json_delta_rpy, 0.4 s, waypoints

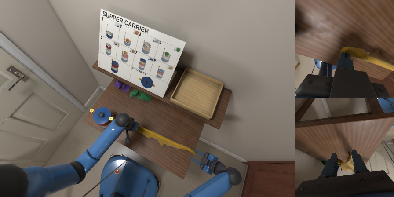R 459 -304 116, 15 61 -78, -98 2 -18, 40. L 424 101 108, 8 -16 -98, 32 -93 18, 2. Base. Camera 293 -51 1037, 36 17 -92, 47 -88 2

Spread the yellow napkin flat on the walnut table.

{"right": {"position": {"x": 2.5, "y": -6.6, "z": -6.6}, "rotation": {"roll": -9.9, "pitch": 0.8, "yaw": -0.5}}, "left": {"position": {"x": -0.1, "y": 3.1, "z": -0.6}, "rotation": {"roll": 0.7, "pitch": 0.1, "yaw": 0.7}, "grip": 0.00}, "base": {"forward": 0.0, "left": -0.1, "turn_left": 0.0}}
